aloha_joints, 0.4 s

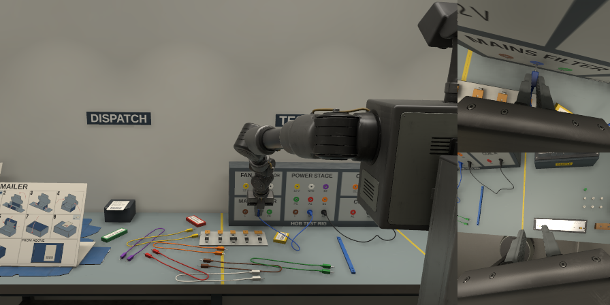R joints 126 76 -101 132 -79 9 130, 435 -396 410, 38 20 -91, 34 -94 -6, 30. L joints 79 34 -120 58 -31 -6 124, 710 411 82, 47 4 -88, 8 -100 0, 11. Torso joints 917. Base. Camera -763 466 683, 97 5 -22, 6 -100 2
[1.377, 0.602, -2.088, 1.012, -0.540, -0.106, 2.172, 0.10, 2.194, 1.324, -1.771, 2.307, -1.383, 0.165, 2.276, 0.27, 0.917, 0.000, 0.000, 0.000]

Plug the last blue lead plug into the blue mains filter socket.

[1.368, 0.571, -2.083, 0.942, -0.543, -0.069, 2.158, 0.00, 2.191, 1.322, -1.773, 2.302, -1.381, 0.163, 2.273, 0.27, 0.917, 0.000, 0.000, 0.000]
